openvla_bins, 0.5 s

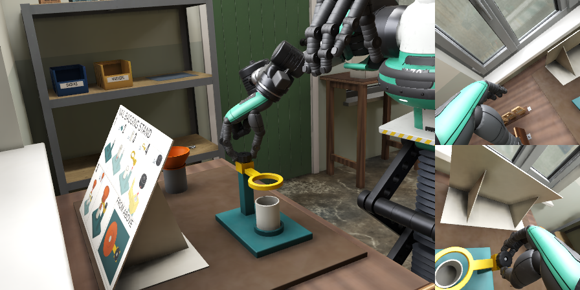R 57 20 874, 7 96 29, -98 2 17, 22, tips 9 28 123, 24 65 125, 5 65 125, -10 42 56, -22 42 51. L 172 -115 540, 8 95 29, 88 -21 43, 96, tips 15 12 123, 21 -106 124, 4 -106 125, -13 -107 122, -28 -104 102. Camera 445, -8 -95 -29

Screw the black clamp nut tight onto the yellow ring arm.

127 128 127 130 144 134 18 129 128 128 127 127 128 128 128 128 128 128 128 128 128 128 128 128 128 128 128 128 255 128 128 128 128 128 128 128 128 128 128 128 128 128 128 128
